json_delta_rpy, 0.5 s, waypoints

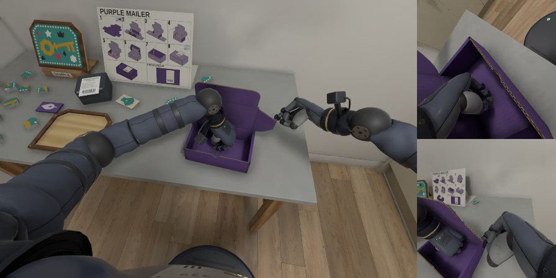R 538 -112 160, -7 71 -70, 99 11 2, 0, tips 21 44 81, 17 49 125, 6 44 75, -10 41 66, -22 39 60. L 511 61 14, 15 36 -92, 5 93 37, 0, tips 15 -38 126, 22 -46 123, 6 -48 124, -10 -40 67, -21 -39 60. Base. Camera 120 13 602, 58 11 -81, 19 -98 0

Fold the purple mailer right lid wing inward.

{"right": {"position": {"x": -30.4, "y": 53.2, "z": -1.7}, "rotation": {"roll": -12.8, "pitch": -8.7, "yaw": 1.4}, "thumb": {"thumb_x": 0.3, "thumb_y": 0.9, "thumb_z": 0.7}, "index": {"index_x": 0.0, "index_y": -0.5, "index_z": -0.5}, "middle": {"middle_x": 0.2, "middle_y": -0.3, "middle_z": 0.2}, "ring": {"ring_x": 0.1, "ring_y": -0.4, "ring_z": 0.3}, "little": {"little_x": 0.2, "little_y": 0.0, "little_z": 0.2}}, "left": {"position": {"x": -0.5, "y": 4.0, "z": -7.6}, "rotation": {"roll": 0.3, "pitch": 0.3, "yaw": 0.1}, "thumb": {"thumb_x": 5.6, "thumb_y": -41.6, "thumb_z": -21.5}, "index": {"index_x": -2.2, "index_y": 7.9, "index_z": -4.6}, "middle": {"middle_x": -1.6, "middle_y": 13.7, "middle_z": -8.8}, "ring": {"ring_x": 0.1, "ring_y": 0.1, "ring_z": -5.7}, "little": {"little_x": 0.3, "little_y": 0.0, "little_z": -4.0}}}
